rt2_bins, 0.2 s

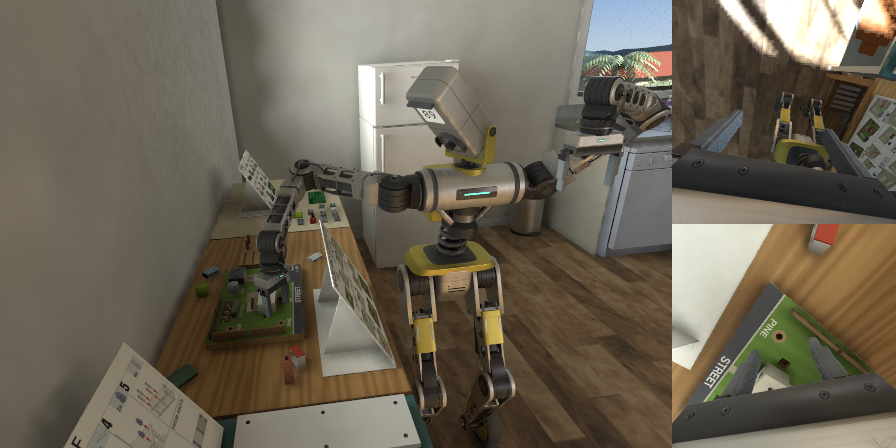R 128 -588 870, -1 -1 -100, 78 -63 0, 67. L 289 181 1224, 0 0 -100, 0 -100 0, 110. Base. Camera 1139 -495 1540, -92 8 -39, 11 99 -5

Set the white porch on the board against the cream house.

0 142 133 126 132 125 156 100 128 128 128 128 128 128 0 128 128 128
